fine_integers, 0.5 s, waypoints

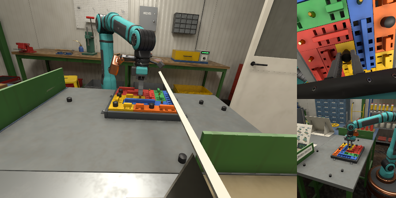R 553 65 72, 0 0 -100, 93 -37 0, 21. Camera 1130 -167 303, -83 40 -39, 40 91 7
55284,6502,7231,25939,17672,-9,2090

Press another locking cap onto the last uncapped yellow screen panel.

55272,6441,4660,25934,17670,-3,0
